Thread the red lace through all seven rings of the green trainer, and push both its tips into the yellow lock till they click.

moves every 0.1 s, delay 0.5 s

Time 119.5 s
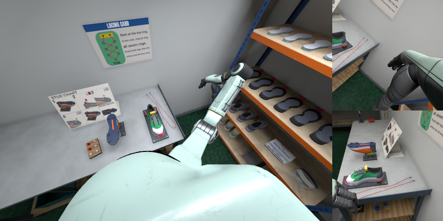C554 R574642386500600500452500588115t519487648i527625649m505626650r484626645e547627304

hold
Rm500498500
Ri497500500m500477498r500488501
Ri495500500m501448482r500451492
Ri493500499m502436455r502430465
Rm502455450r503442438
Rm502481466r503474446
Rm501496487
Rm500499493r500500492
Ri500501500m500500494
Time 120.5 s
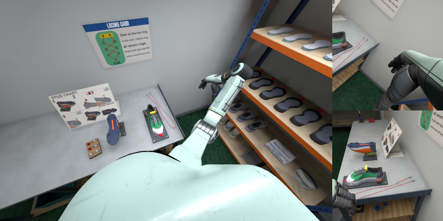C554 R574642386500600500452500588098t519487648i523624649m506584639r483590642e547627304

R493501503500502501500t500503501i500497500
R483502509500505502500t500507501i500493500
R471503515500507502500t500510501i500491500
R462503520500510503500t500511500i500491500
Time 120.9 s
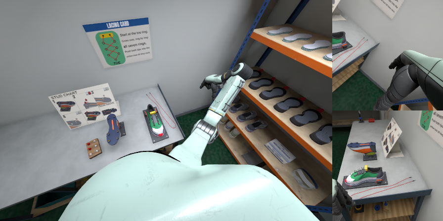C554 R574642386500600500452500588081t520487647i520621650m508553595r486548581e546627304

R456504523501512504500t500510500i500490500
R455505523501512504500t500510500i500490498
R455505523500512504500t500510500i500490492
R455505523501512504500t500510495i501490486
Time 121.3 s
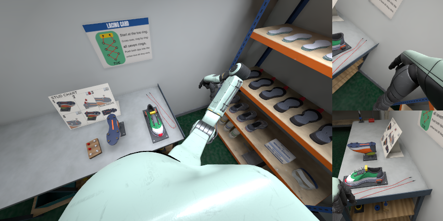C554 R568643389498600500457499590072t520492649i520615650m508553590r486548580e542630305

R455505523501513504500t501511488i502491484
R455506523501513504500t501510484i502491489
R454505524501512503500t501507486i501491495
R454505523501512504500t501507491i501490499
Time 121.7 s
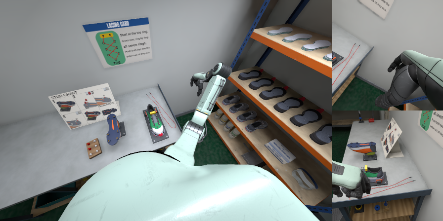C554 R550645399492600501473497596052t520506649i520601649m508553590r486548580e531634307

R455505523501512504500t501508496i501490500
R455505523501512504500t500510499i501490500
R455505523501512504500i501494500
R454505523501513504500t501506500i501495500
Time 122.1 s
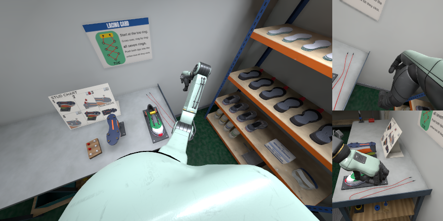C554 R529647410487599503493496600031t521520635i522588631m508553590r486548580e518637309

R454505523501513503500t501507500
R454505523501512503500t500504499i500499499
R455505523501512504500t500503498i501494497m500500498r500500498
R455505523501513504500t500498500i499500500m500500501r500500499
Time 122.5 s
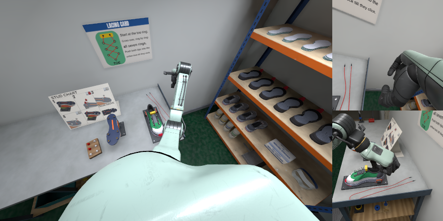C554 R509649420481598507512496599015t522530629i523575631m508552590r486548580e506637313

R455504524501513504500t500501501i500501501m500500501
R454505523501512504500t500501500i500500501m500500501
R456505522501512503500t500508497i501493497m500500497r500500498
R458504522501512503500t500502500i500501500m500500499r500500501
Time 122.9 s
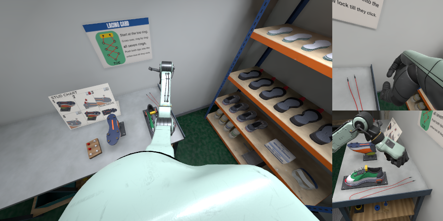C554 R489651431478597511531496595006t522537629i524572630m508552589r486548580e494633317

R465503518501510503500t500501501m500500501r500500501
R475502513501507502500
R486501507501504501500m500500501
hold
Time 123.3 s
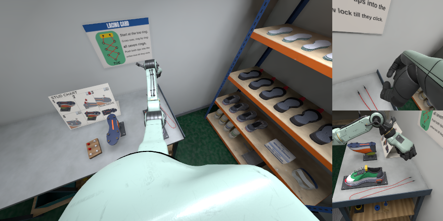C554 R468654442474595516549499587004t522538629i524571630m508552590r487548579e482624323

R500500500
hold
hold
R500502500
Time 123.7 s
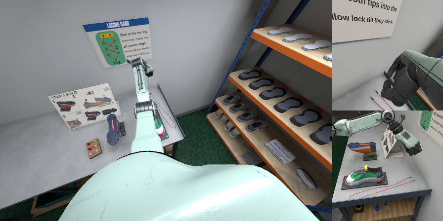C554 R455655449473594520560500580002t522541629i524572630m508552590r486548580e474614327

R501505500e500505500
R501510500e500511500
R500516500e500516500
R500520500e500518500
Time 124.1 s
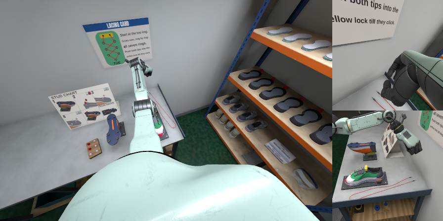C554 R454655449473594521560500580003t522541629i524572631m508552590r486548580e474614327

R500524500e500519500
R500522500e500519500
R500519500e500519500
R500516500e500519500
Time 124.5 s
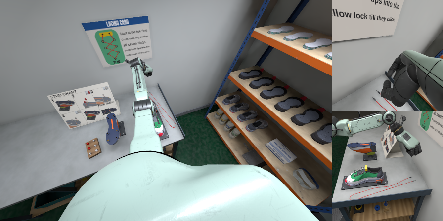C554 R454656449473594521560500580003t522541629i524572631m508552590r486548580e474614328

R500518500e500519500
R500520500e500519500
R500519500e500519500
R500518500e500519500
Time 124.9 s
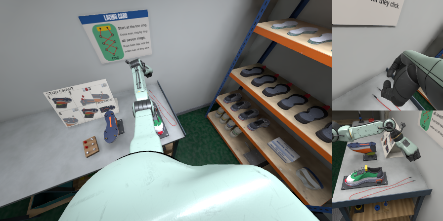C554 R454657449473594521560500580003t522541629i524572631m508552590r486548580e474614327

R500517500e500519500
R500519500e500519500
R500519500e500519500
R500519500e500519500
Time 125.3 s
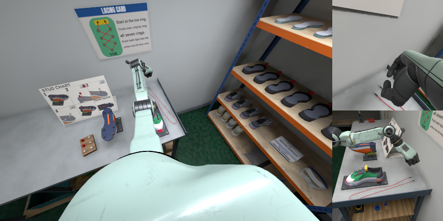C554 R454657449473594521560500580003t522541629i524572631m508552590r486548580e474614327

R500518500e500519500
R500519500e500519500
R500519500e500519500
R500518500e500519500
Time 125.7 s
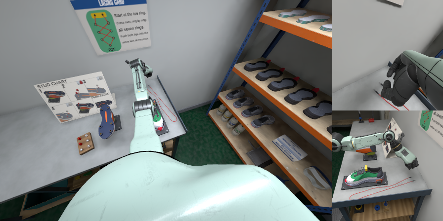C554 R454657449473594521560500580003t522541629i524572631m508552590r486548580e474614327

R500518500e500519500
R500519500e500519500
R500519500e500520500
R500517500e500520500
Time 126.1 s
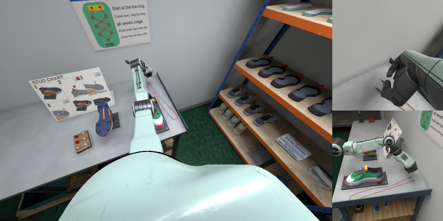C554 R454657449473594521560500580003t522541629i524572631m508552590r486548580e474614327

R500514500e500519500
R500509499e500513500
R500504499e500506500
hold
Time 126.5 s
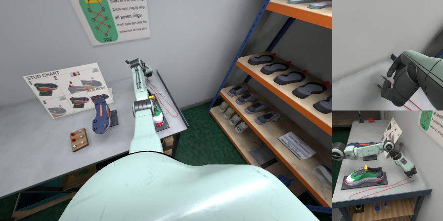C554 R454657449473594521560500580003t522541629i524572631m508552590r486548580e474614327

hold
hold
R498511501500503500500
R496520502500506500500
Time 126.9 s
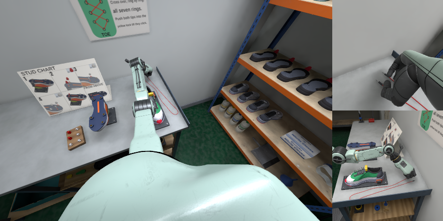C554 R454655449473594521560500580003t522541629i524572631m508552590r486548580e474614327

R495521502500506500500
R496517502500504500500
R498510501
hold
hold
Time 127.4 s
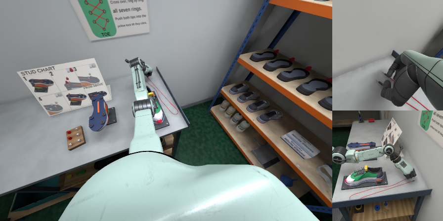C554 R454658450473594521563500578003t522541629i524572631m508552590r486548580e473612328

hold
R500502500
R500504500
R501505500
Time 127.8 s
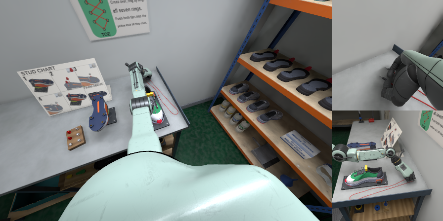C554 R452664450474594523566500575003t522541629i524572631m508552590r486548580e472610329

R500506500
R500505500
R500504500
R500505500
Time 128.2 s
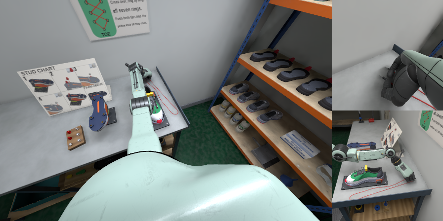C554 R452665450474594523566500575003t522541629i524572631m508552590r486548580e472610329

R500506499
R500501501
R500500501t499499501
hold
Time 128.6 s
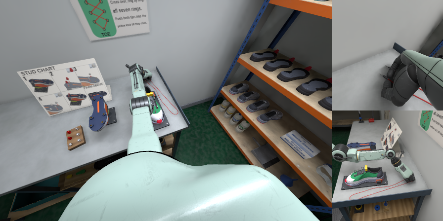C554 R452667451474594523566500575002t522541629i524572631m508552590r486548580e472610329

R500501499t499499501
hold
hold
Rt499498501
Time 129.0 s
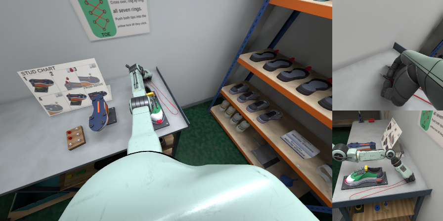C554 R452667451474594523566500575002t523541628i524572631m508552590r486548580e472609329

hold
hold
hold
hold
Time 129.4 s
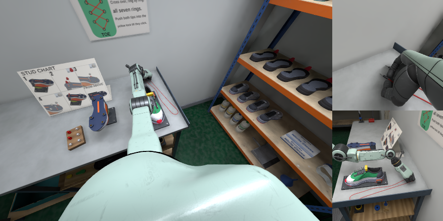C554 R452667451474594523566500575002t522541628i524572631m508552590r486548580e472610329

hold
Rt499498501
hold
hold
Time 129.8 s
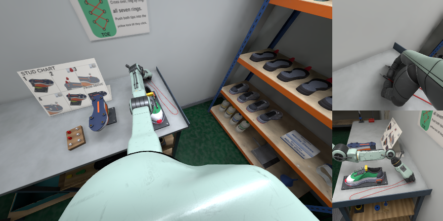C554 R452667451474594523566500575002t522541628i524572631m508552590r486548580e472610329

hold
Rt499497501
hold
hold
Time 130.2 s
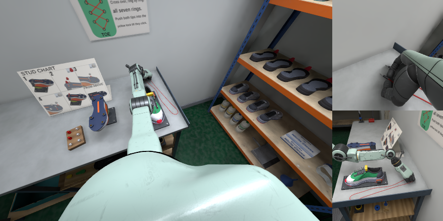C554 R452667451474594523566500575002t522541628i524572631m508552590r486548580e472610329

R500501500
hold
hold
Rt499499502
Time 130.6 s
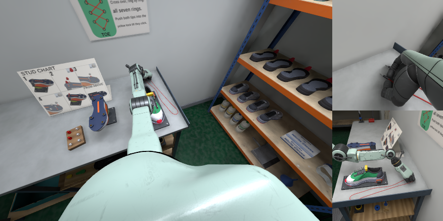C554 R452667451474594523566500575003t522540628i524572631m508552590r486548580e472610329

hold
hold
Rt500499501
Rt500500501i500499500
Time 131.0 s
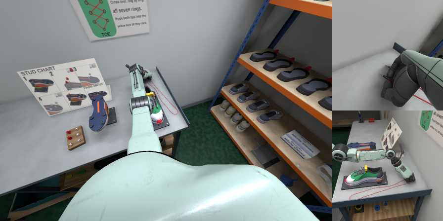C554 R452667451474594523566500575003t522540628i524572631m508552590r486548580e472610329

R501502501t500504500i500496500
R502502502t500505499i500495500
R502502502i500495500
Rt500503500i501495500
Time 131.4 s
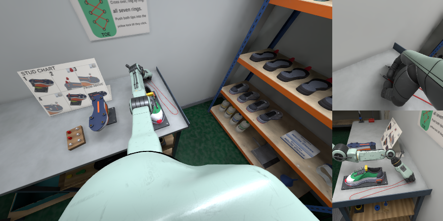C554 R452667451474594523566500575003t522540629i524572631m508552590r486548580e472610329

Ri501495500
Rt500503501i501495500
Rt500501499i500497498
Rt501509494i501490493m500500497r500500497
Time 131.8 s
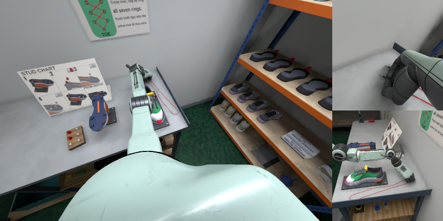C554 R453667451474594523566500575000t522545628i525568631m508552590r486548580e472609330

Rt503517489i504484488m500499496r500500496
Rt503520488i504481487
Rt503521488m500500496r500500497
Rm500500496r500500497
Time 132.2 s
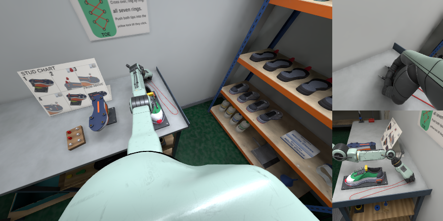C554 R453667451474594523566500575000t522546629i525564632m508552590r486548580e472609330

Ri504480486m500500496r500500497
Rm500500496r500501497
R500497499m500500496r500501497
R501489497
